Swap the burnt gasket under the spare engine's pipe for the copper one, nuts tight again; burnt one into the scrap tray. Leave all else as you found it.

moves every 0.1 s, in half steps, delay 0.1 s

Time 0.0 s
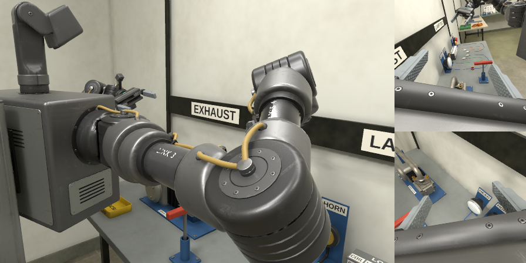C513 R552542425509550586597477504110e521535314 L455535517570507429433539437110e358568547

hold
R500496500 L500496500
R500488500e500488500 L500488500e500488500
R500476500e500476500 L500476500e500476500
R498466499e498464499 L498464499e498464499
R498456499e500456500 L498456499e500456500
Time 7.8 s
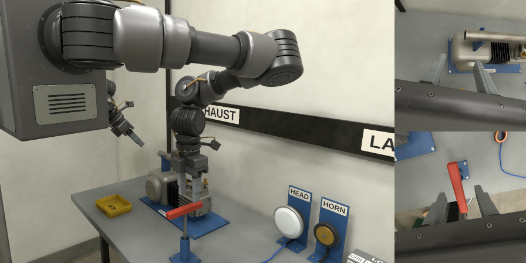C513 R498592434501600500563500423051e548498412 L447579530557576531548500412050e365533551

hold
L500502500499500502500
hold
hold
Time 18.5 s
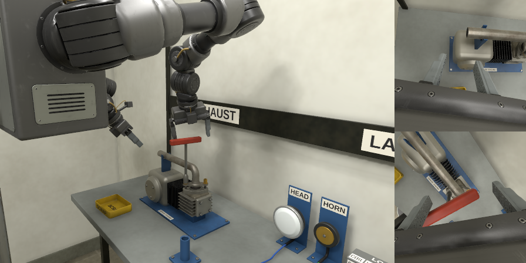C513 R501566493510594533597484517110e532468434 L447579530556577531548500412050e366531552

R554506427502526510500e551500428
R568504448502526510500e546502429
R576504479503526508500
R575504508503526508500
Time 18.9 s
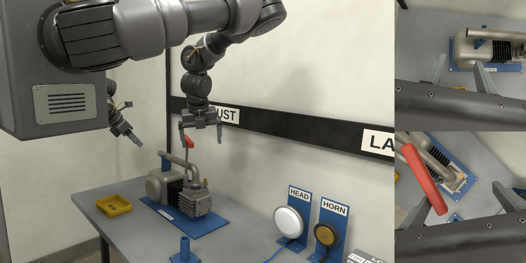C513 R513566482510594533599490499110e541469421 L447579530556577531548500412050e366531552

R557504537503526508500
R535504554503526508500
R503506563503526508500
R475504561503526508500
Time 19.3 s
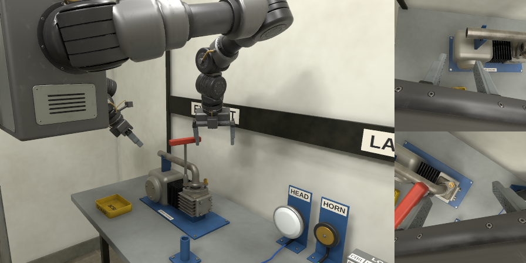C513 R521568491510594532598496482110e541472422 L447579530556577531548500412050e366531552

R445504546504526509500
R427504523504526509500
R419504491504526509500e473502538
R419504465503526508500
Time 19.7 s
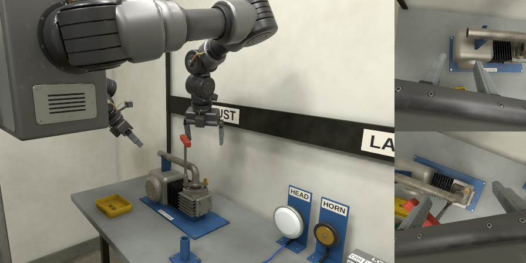C513 R508568496510594533594502465110e536474432 L447579530556577531548500412050e366531552

R436504437503526508500
R455506418502526510500
R486506409502526510500
R514506413502526510500
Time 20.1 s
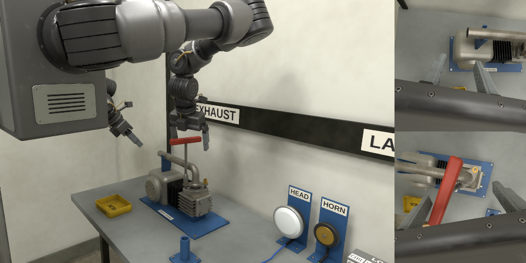C513 R499569483510594533586508449110e537474430 L447579530556577531548500412050e366531552

R542504429502526510500e541500434
R560504450502526510500
R568504482503526508500
R564506511503524508500
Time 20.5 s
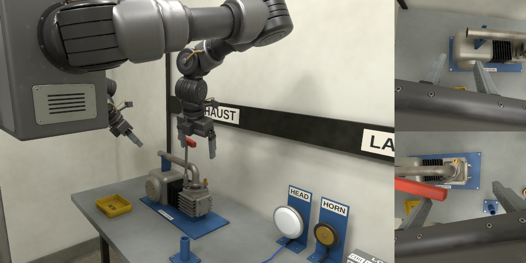C513 R509570472510594532575514435110e545475417 L447579530556577531548500412050e366531552

R547504540504524509500
R526504559504526509500
R494502567503526508500
R465502567503526508500
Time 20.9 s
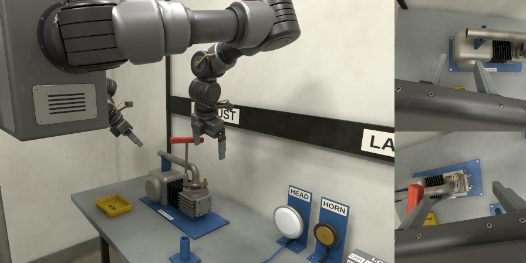C513 R515571482510594533562520424110e545478418 L447579530556577531548500412050e366531552

R436502553503526508500e460504572
R420504533503526508500e456502572
R411502501504526509500e460498558
R413502472504526509500
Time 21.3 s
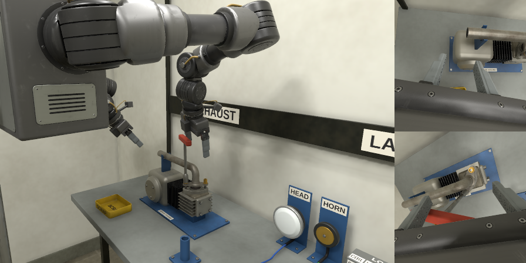C513 R501572489510594532546524415110e537479431 L447579530556577531548500412050e366531552

R425502445504526509500
R448502427502526510500
R479504419502526510500
R507504422502526510500
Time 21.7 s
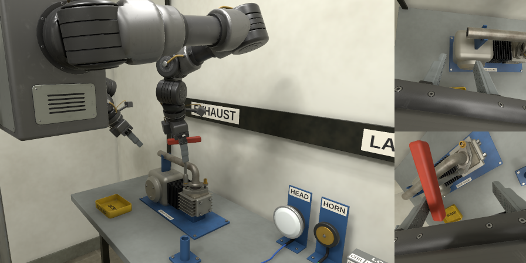C513 R490572476510594533529529409110e535479434 L447579530556577531548500412050e366531552

R533504436502526510500
R552502457502526510500
R562502490503526508500e541504435
R561502518503526508500e527500453
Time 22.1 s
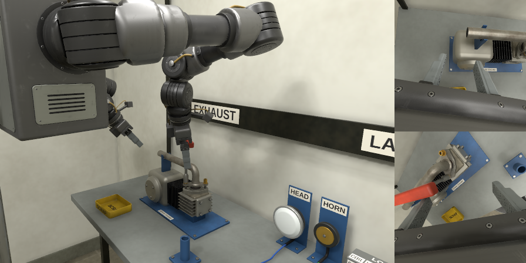C513 R499572468510594533510532406110e542480423 L447579530556577531548500412050e366531552

R545500548503526508500
R525500569502526510500
R491500579502526510500
R465500579504526509500
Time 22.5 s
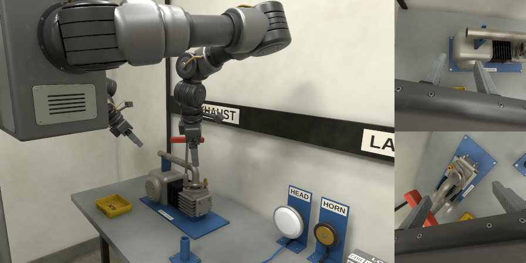C513 R504573479509594532492533406110e542481424 L447579530556577531548500412050e366531552

R435500563504526509500
R419498543504526509500
R410498512503526508500
R413498489503524508500e445494562
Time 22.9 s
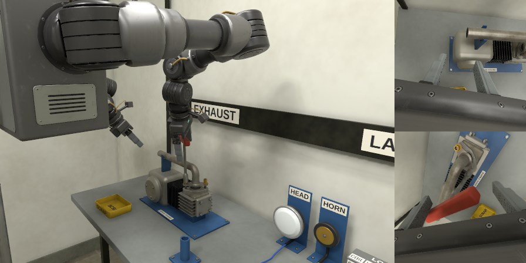C513 R490573488510594532473534410110e532482438 L447579530556577531548500412050e366531552

R441500483502516505500
R475500491
hold
hold
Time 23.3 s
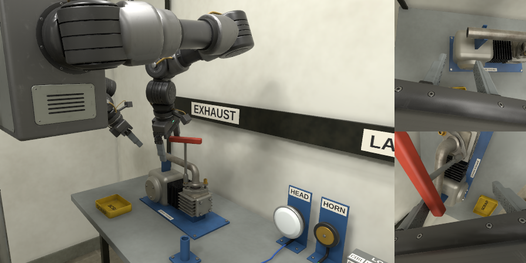C513 R482573486510594533466534412110e527482443 L447579530556577531548500412050e366531552

hold
hold
R515506506485500503500
R534512513470500509470
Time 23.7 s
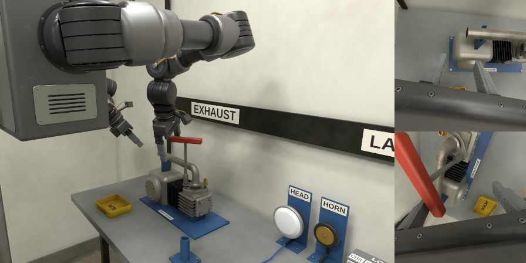C513 R483573486509595530466531411110e527482443 L447579530556577531548500412050e366531552

R551520520462500512500
R556524522461500514460
R547526518468500510460
R533524515477500509464
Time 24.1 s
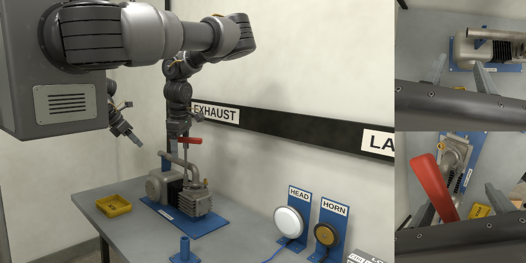C513 R493577490501600505464505407072e527484443 L447579530556577531548500412050e366531552

R515516506489500503500
R506506501
R501498498498500499500
R501498498500500500460
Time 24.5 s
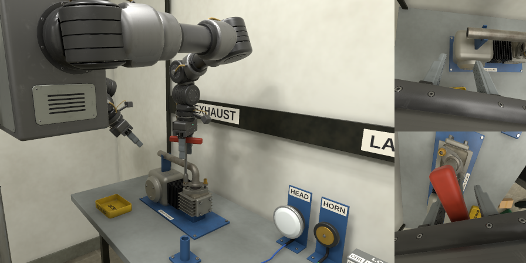C513 R495579491500600500464500407050e526485444 L447579530556577531548500412050e366531552

R500500500500500500460
R500500500500500500464
hold
R500500500
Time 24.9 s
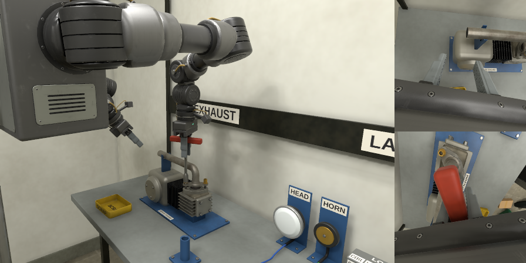C513 R495579491500600500464499407020e526485445 L447579530556577531548500412050e366531552

hold
R500500500500494500500
R500500500500458500500
R500500500500416500500
R500500500501390498500e490468506
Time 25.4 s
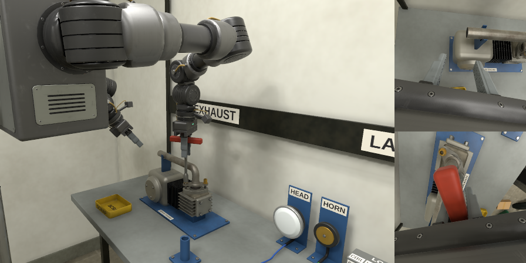C513 R495579491499600500481500402020e525484445 L447579530556577531548500412050e366531552

R500500500501386498500
R500500500501386498500
R502500501500384500500
R502500501500384500500
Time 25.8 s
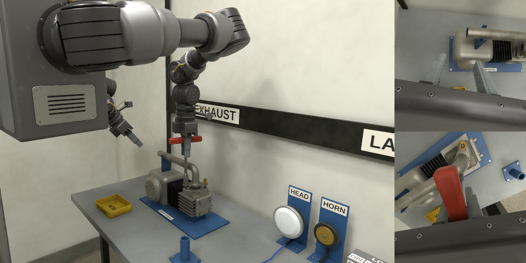C513 R495579491500600500554500416020e523478446 L447579530556577531548500412050e366531552

R502500501500386500500e484470510
R500500500501384498500
R500500500501384498500
R500500500501384498500
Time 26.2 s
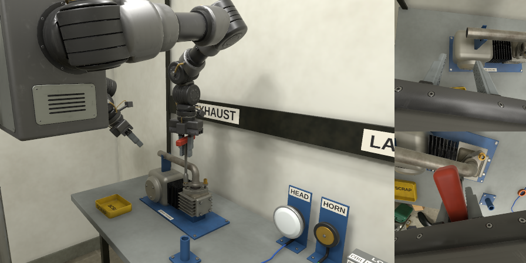C513 R495579491500600500597500477020e520473448 L447579530556577531548500412050e366531552

R502500501500394500500 L500500500
R503500499500428500500
hold
hold
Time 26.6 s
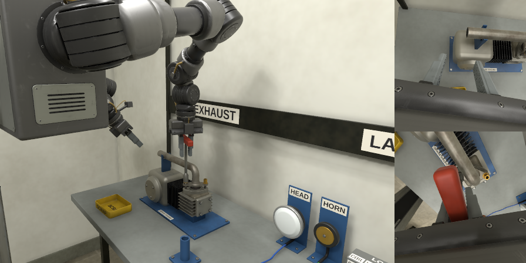C513 R495579491500600500593500537020e518470449 L447579530556577531548500412050e366531552

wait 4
R502502501
hold
hold
hold
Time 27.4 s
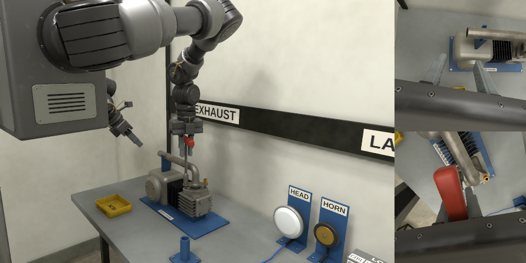C513 R495579491500600500593500537020e518470449 L447579530556577531548500412050e366531552

R502494501
R502486501
R500470500
R501458498
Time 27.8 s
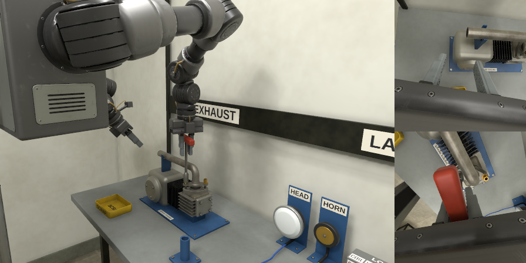C513 R495577491500600499593501537020e518468448 L447579530556577531548500412050e366531552

R502456488501506498500
R504464475500514500500
R513476462500524500500
R522488453500532500500
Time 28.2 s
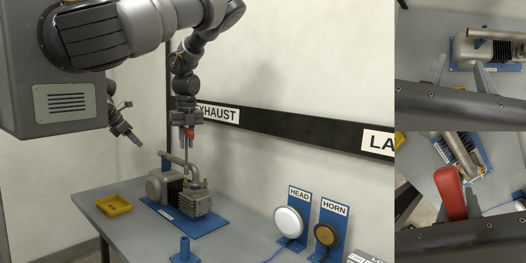C513 R496570487500600500596500529020e521463444 L447579530556577531548500412050e366531552

R538496457500538500500
R550498470500540500500
R558500488499540502500
R559500504500540500500
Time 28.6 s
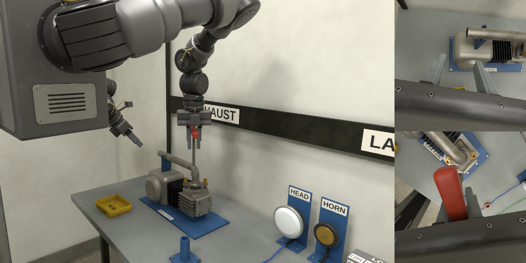C513 R505570481500600500600500504020e529463437 L447579530556577531548500412050e366531552

R551502522500540500500
R541506535500540500500
R521512542500536500500
R508516545501532498500
